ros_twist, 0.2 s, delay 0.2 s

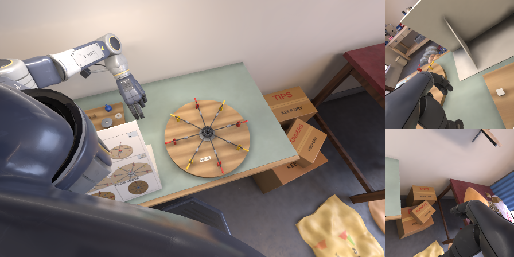R 363 -401 1253, 0 0 -100, 100 0 0, 96, tips 15 -12 123, 21 106 124, 4 106 125, -13 107 122, -28 104 102. L 367 408 891, 0 -2 -100, 56 83 -2, 60, tips 15 -10 124, 23 -85 126, 6 -84 125, -10 -40 66, -22 -39 59. Base. Head 25 62. Camera 91 27 1505, 42 20 -88, 42 -91 0

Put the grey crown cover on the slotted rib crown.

right_twist: {linear: {x: 0.000, y: 0.000, z: 0.000}, angular: {x: 0.00, y: 0.00, z: 0.00}}
right_gripper: {position: 0.096}
right_thumb: {thumb_x: 0.000, thumb_y: 0.000, thumb_z: 0.000}
right_index: {index_x: 0.000, index_y: 0.000, index_z: 0.000}
right_middle: {middle_x: 0.000, middle_y: 0.000, middle_z: 0.000}
right_ring: {ring_x: 0.000, ring_y: 0.000, ring_z: 0.000}
right_little: {little_x: 0.000, little_y: 0.000, little_z: 0.000}
left_twist: {linear: {x: -0.121, y: 0.225, z: -0.006}, angular: {x: 0.01, y: 0.00, z: -0.32}}
left_gripper: {position: 0.060}
left_thumb: {thumb_x: 0.000, thumb_y: 0.000, thumb_z: 0.000}
left_index: {index_x: 0.000, index_y: 0.000, index_z: 0.000}
left_middle: {middle_x: 0.000, middle_y: 0.000, middle_z: 0.000}
left_ring: {ring_x: 0.000, ring_y: 0.000, ring_z: 0.000}
left_little: {little_x: 0.000, little_y: 0.000, little_z: 0.000}
cmd_vel: {linear: {x: 0.000, y: 0.000}, angular: {z: 0.00}}
head: {pan: 0.00, tilt: 0.00}
